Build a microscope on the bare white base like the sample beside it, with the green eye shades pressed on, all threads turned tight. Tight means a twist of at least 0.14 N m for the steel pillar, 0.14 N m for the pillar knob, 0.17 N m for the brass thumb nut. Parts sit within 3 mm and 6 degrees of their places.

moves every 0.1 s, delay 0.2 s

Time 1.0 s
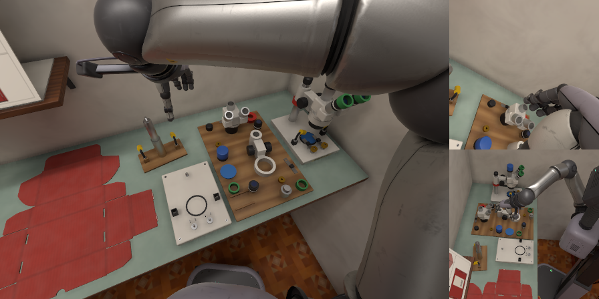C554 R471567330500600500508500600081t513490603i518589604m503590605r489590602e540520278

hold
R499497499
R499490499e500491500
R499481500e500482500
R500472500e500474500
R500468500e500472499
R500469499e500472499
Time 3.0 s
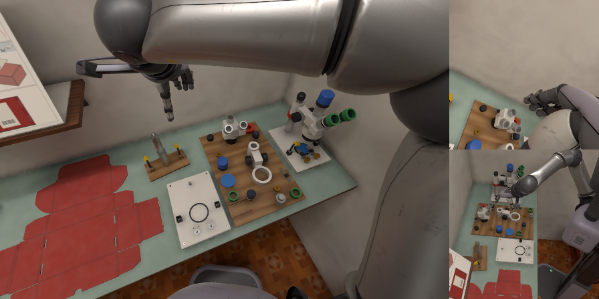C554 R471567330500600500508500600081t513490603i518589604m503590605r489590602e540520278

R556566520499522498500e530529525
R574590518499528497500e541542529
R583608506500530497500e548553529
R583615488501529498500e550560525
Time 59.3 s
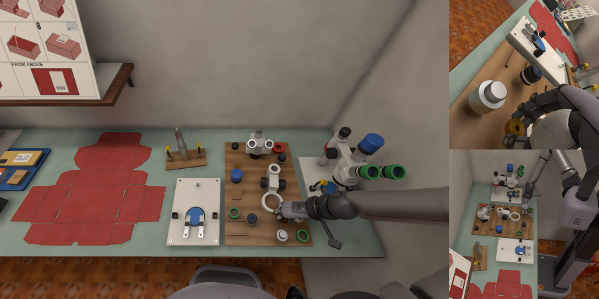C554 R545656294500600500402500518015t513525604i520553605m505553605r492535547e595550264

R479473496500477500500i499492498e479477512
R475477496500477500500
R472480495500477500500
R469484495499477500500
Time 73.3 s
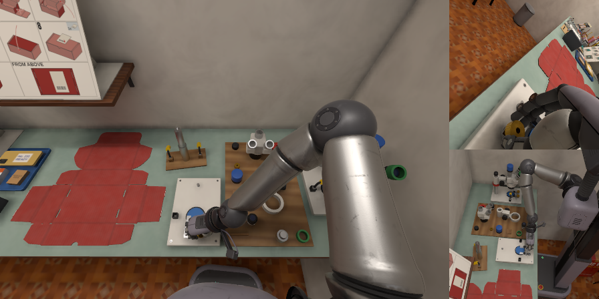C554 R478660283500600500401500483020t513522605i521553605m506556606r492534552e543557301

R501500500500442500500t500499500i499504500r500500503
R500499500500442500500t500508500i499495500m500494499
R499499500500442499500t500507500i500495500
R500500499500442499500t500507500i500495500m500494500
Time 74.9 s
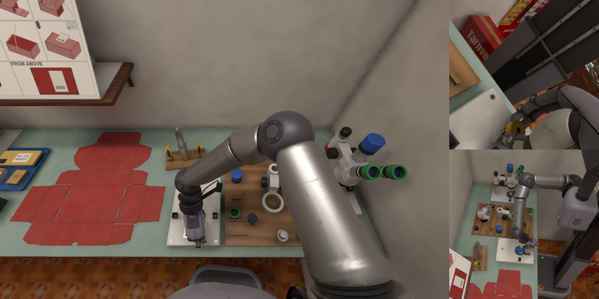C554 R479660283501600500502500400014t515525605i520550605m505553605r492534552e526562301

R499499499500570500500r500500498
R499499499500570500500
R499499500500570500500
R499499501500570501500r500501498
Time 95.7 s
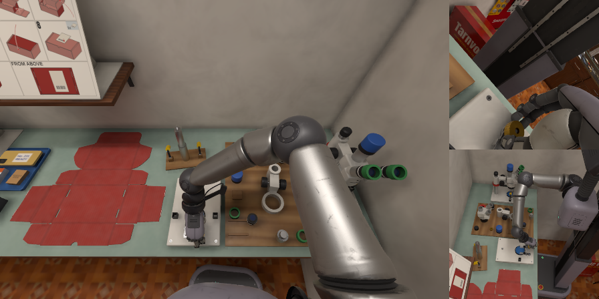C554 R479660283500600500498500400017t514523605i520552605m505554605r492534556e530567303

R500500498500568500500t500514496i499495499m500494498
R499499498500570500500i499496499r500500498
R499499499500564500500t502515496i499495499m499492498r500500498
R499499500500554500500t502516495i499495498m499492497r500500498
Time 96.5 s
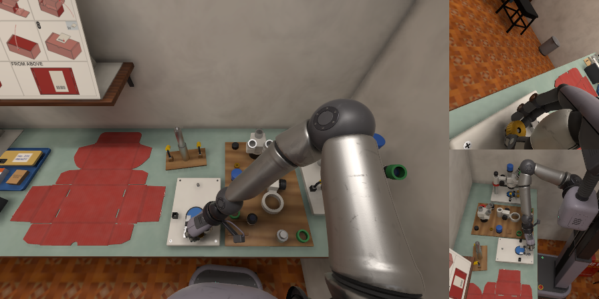C554 R478660283501600499402500478015t511526604i520551605m505555605r492534550e541556301

hold
hold
hold
Rt506515495m500490496r500501499
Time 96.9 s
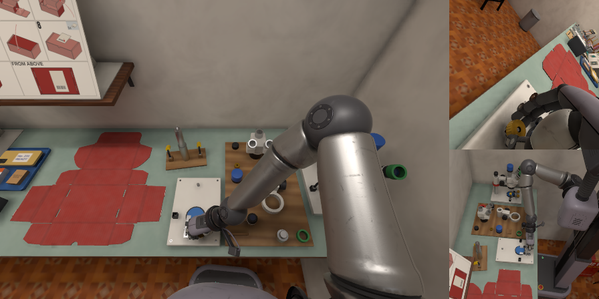C554 R478660283500600500400500494015t511526604i520552605m505555605r492535548e540555301

R500499500500504500500
R499499500500522500500e497502501
R499499500500540500500
R500500500500537500500
Rt507515495
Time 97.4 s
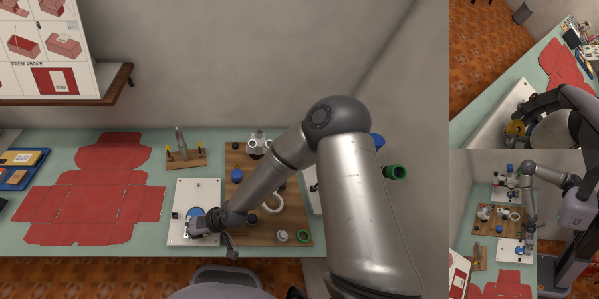C554 R478661283500600500401500514015t511526604i520552605m506555605r492536547e539556301

hold
hold
hold
R500499501500482500500t502510497i499496499m499492497
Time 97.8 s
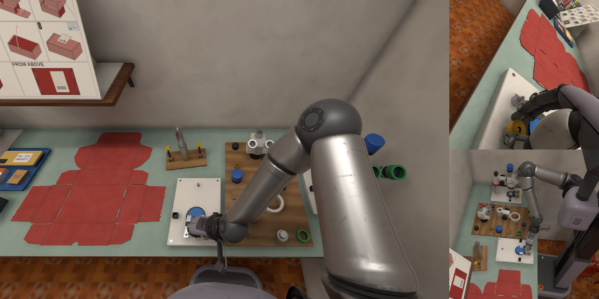C554 R478661283500600500405500532014t515527604i520552605m506556605r492536547e538557302

R500498501500462500500t500503499i500499499m500497499
R500497501500448500500t499499500i500501500m500501500
R501497501501442500500t498498500i500503500m501503500
R501498501501441500500t498497500i500504500m500504500
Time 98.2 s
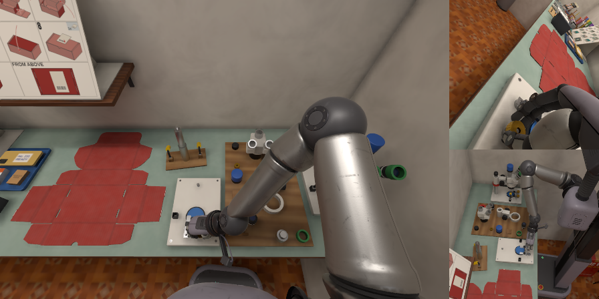C554 R478660282500600499400500500016t517525604i520552604m506555605r492536547e540555301

R502499502501441499500t498498500i500504500m500504500
R502500501500441499500e498521504
R501500501500441499500t497500500i500498501m499495500r500498508
R500500500500442500500i500498501m499495500
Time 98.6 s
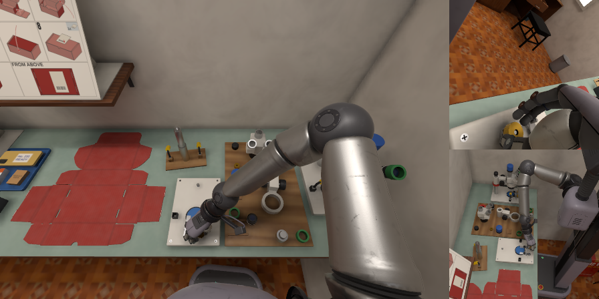C554 R478660283500600500423500437023t515522604i520556604m506560605r492536547e543561302

R500500500500442500500i500497501m500495500
R500501500500442500500t499500500i500495500m500495500
R500501500500449499500i500494500m500495500
R500501499500484499500i500494500m500500499
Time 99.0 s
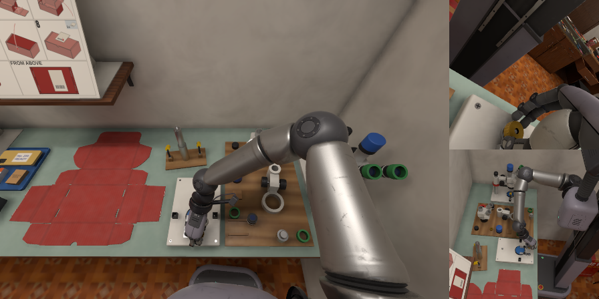C554 R478659283500600500481500402019t513522604i520553606m505554606r492534555e534566303

R500501500500524499500t500503499i499498499m500498499
R501501500500554500500t500509498i499496498m500497498r500500499
R501500500500566500500t501515496i498495497m500494498r500500497
R500499500500569500500t502512497i499496498
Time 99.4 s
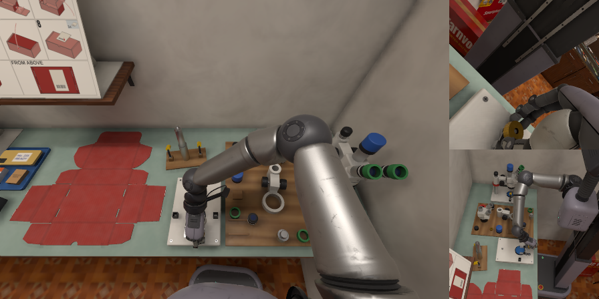C554 R478660283501600501474501403017t512522604i520550605m505553605r492534555e535566303

R498499500500568501500t503511497i499496498m500492497
R498499501500559501500t505510498i499497500m499491497r500500498
R499499502500549501500t503511497i499497499m499490496r500500498
R499499502500541500500t504513497i499497499m499489496r500500498
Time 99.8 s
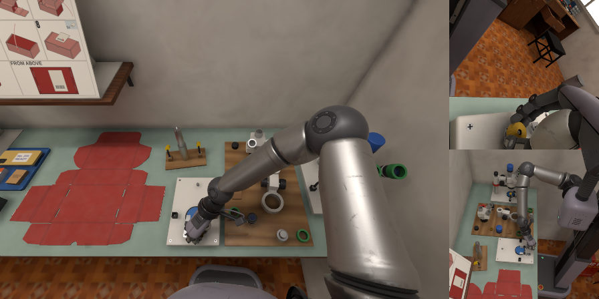C554 R478660282500600500414500449014t512524604i520548604m506554605r492534552e543559302

R499500504501536500500t502512497i499497499r500500498
R499500504501525500500t501511497m499487495r500500498
R500500505501514500500t499509497i500499500m498487494r500501498
Rm498488495r500501498
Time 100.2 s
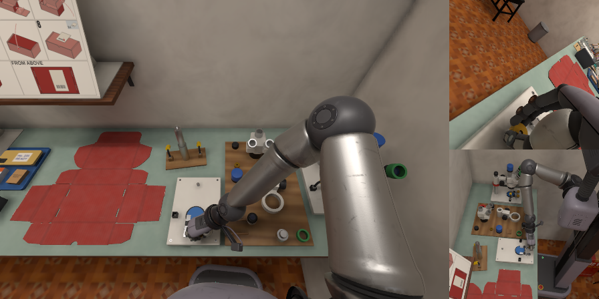C554 R478660282500600499401500489008t515529603i519545604m507555606r492534549e540555301

Rm498489496
R500500506t499507498m499488495r500501499
Rm499486494
R499500505501512500500t498507498m499485493
R499500505501532500500e489501501
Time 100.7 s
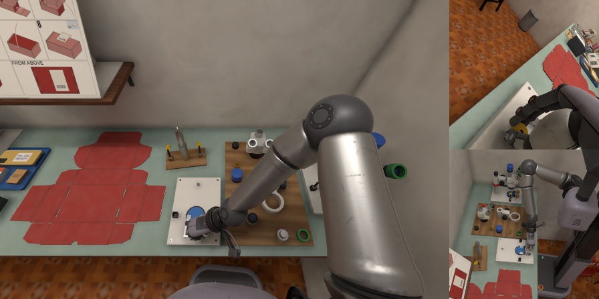C554 R478660282500600499400500494009t515529603i519545604m506556606r492536547e540554301

R500500505501540499500e487502502
R501500505501529499500e492502502
Rt499509497i500501500m499489496
R502500505501505500500
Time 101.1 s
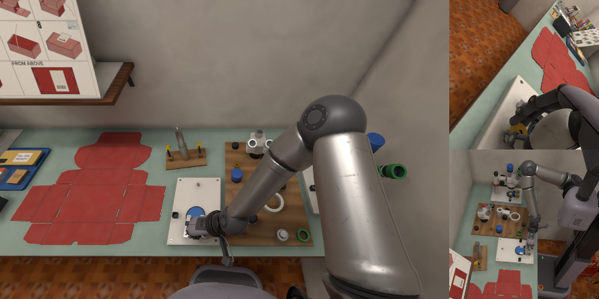C554 R478660282500600499403500525011t513527604i520546604m506555606r492536547e537556302

hold
Rt501509497m499487494
hold
R501501505501497500500t501506498m499489496
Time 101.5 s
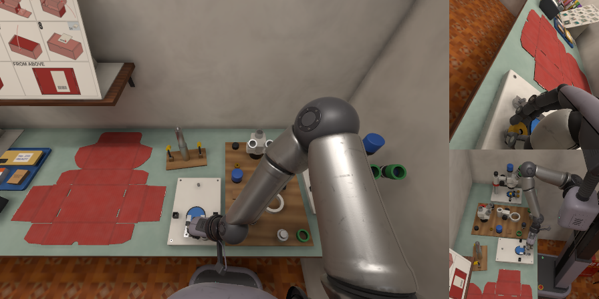C554 R478660282500600500405500532011t512528604i520547604m506557606r492536547e536556302

R500500505500478500500t500502499m499496499
R500499504500456500500t500499500i500501500m499501500
R501498504500439500500t499498500i500502500m500503500
R502498503501431500500t499498500i500504500m500505500
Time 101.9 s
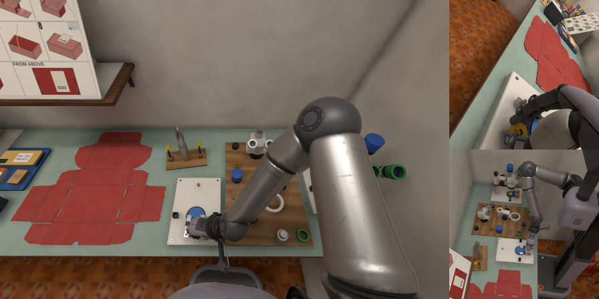C554 R478660282500600499401500512013t514526604i520547604m506556606r492536547e538555301

R502499503501429499500t498497500i500504500m500506500e516523504
R502500503501429499500t497496500i500509501m500503500r500499504
R501500502501429500500t497495500i500508501m499500500
R501501501500429500500t499497500m499498499r500499504
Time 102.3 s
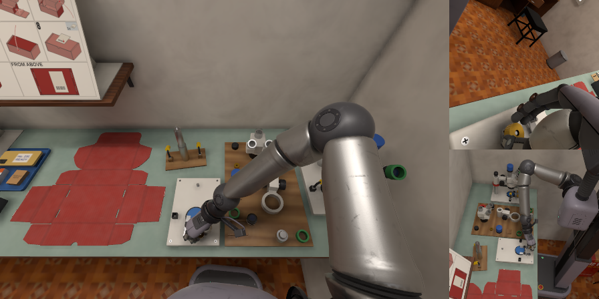C554 R478660282500600500422500438023t513522604i520553604m506562606r492536548e543561302

R500501501500429500500t500499500r500499504
R500501500500434499500r500499504
R499500500499453499500i500501500
Rr500500502
